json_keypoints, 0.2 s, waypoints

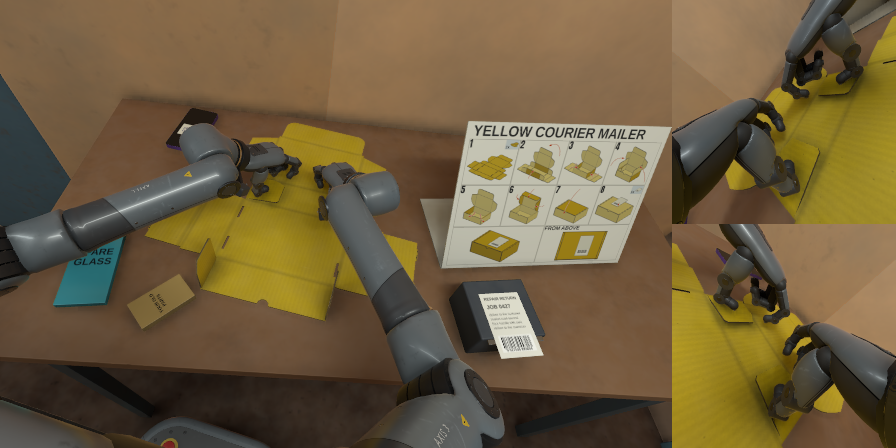R 672 -118 16, 17 13 -98, 78 58 22, 29, tips 17 15 108, 27 78 109, 6 44 75, -13 40 67. L 673 6 15, 18 -11 -98, -83 52 -21, 29, tips 17 -15 108, 27 -78 109, 6 -44 75, -13 -40 66. Base. Camera 128 -215 654, 60 8 -80, 27 -96 11
{"right": {"points": [651.3, -133.3, 132.7, 653.0, -132.0, 10.2, 691.4, -103.4, 20.9], "thumb": [16.8, 15.2, 107.7], "index": [26.8, 77.7, 109.1], "middle": [5.6, 43.9, 75.0], "ring": [-13.1, 40.3, 67.3]}, "left": {"points": [651.6, 19.2, 132.1, 653.2, 18.6, 9.6, 693.8, -6.7, 20.0], "thumb": [17.2, -15.2, 108.0], "index": [26.8, -77.6, 109.1], "middle": [5.6, -43.8, 74.9], "ring": [-13.1, -40.2, 66.4]}, "base": [0.0, 0.0, 0.000]}

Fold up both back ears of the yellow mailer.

{"right": {"points": [652.1, -145.6, 154.5, 653.6, -144.2, 32.0, 692.1, -115.5, 42.7], "thumb": [17.1, 14.8, 107.8], "index": [26.5, 77.9, 109.2], "middle": [5.6, 43.8, 74.2], "ring": [-13.1, 40.4, 66.5]}, "left": {"points": [646.0, 28.9, 151.9, 646.4, 29.0, 29.1, 689.5, 2.6, 40.1], "thumb": [18.4, -12.4, 108.8], "index": [26.5, -77.6, 109.0], "middle": [5.6, -43.7, 74.1], "ring": [-13.1, -40.2, 66.3]}, "base": [0.1, 0.0, 0.001]}
